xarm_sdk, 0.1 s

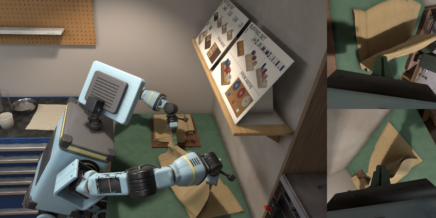R 662 -254 243, 34 38 -86, -41 -76 -51, 2. L 566 155 115, 4 -66 -75, -14 -75 65, 4. Base. Camera 219 -1116 1241, 17 81 -56, 98 -17 4
right.set_servo_cartesian([662.1, -253.5, 242.6, -149.5, -6.0, -31.8])
right.set_gripper_position(16)
left.set_servo_cartesian([566.4, 155.1, 114.6, 139.0, -7.4, -4.5])
left.set_gripper_position(28)
base.move(0.0, 0.0, 0.0)

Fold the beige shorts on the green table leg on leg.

right.set_servo_cartesian([661.8, -254.0, 243.2, -149.5, -6.1, -31.9])
right.set_gripper_position(0)
left.set_servo_cartesian([566.1, 155.3, 114.8, 139.2, -7.3, -4.6])
left.set_gripper_position(46)
